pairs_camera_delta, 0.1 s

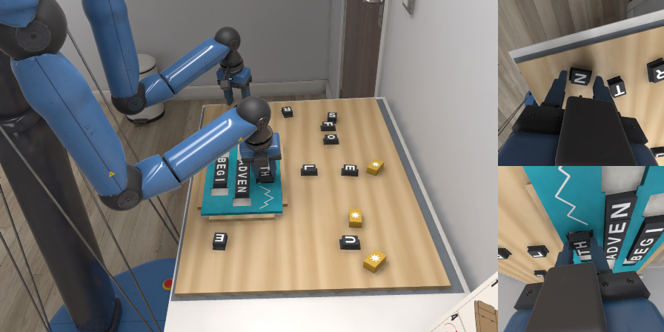R 40 12 1237, 13 57 81, -99 10 9, 33. L -33 -204 1541, 13 69 71, 91 21 -36, 49. Base. Camera 1590, -6 -80 -60

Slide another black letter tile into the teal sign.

R: position x=-5 y=+0 z=+3 rotation rx=-0.1 ry=-0.8 rz=+1.1 grip=-9 | L: position x=+1 y=+10 z=+7 grip=+1 | base forward=+0 left=+0 turn_left=+0.0
